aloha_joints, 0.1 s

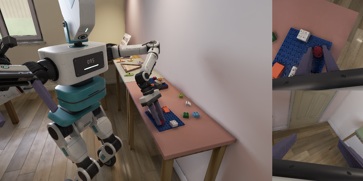R joints -18 69 78 143 -94 99 13, 356 -409 319, 83 -6 -56, 14 -94 31, 128. L joints 99 32 -113 112 -122 64 84, 525 100 29, 51 -6 -86, -12 -99 0, 30. Torso joints 293. Base. Camera 775 -547 554, -48 76 -44, 85 53 0
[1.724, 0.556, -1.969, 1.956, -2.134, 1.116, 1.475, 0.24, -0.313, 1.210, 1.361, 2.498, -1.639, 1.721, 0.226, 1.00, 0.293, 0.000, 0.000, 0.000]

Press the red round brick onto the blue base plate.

[1.705, 0.553, -1.978, 1.942, -2.138, 1.100, 1.470, 0.14, -0.315, 1.218, 1.356, 2.494, -1.642, 1.717, 0.229, 1.00, 0.292, 0.000, 0.000, 0.000]
